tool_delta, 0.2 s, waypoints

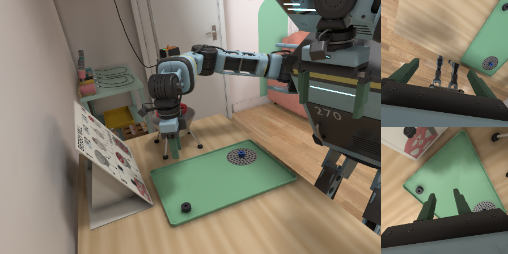R -103 436 726, 0 100 1, 9 -1 100, 40. L 259 257 541, 0 100 0, -56 0 83, 110. Base. Camera 1442, -6 45 89, 99 14 0

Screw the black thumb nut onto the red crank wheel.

R492459530500501494500 L500500500500500500500 B500500500
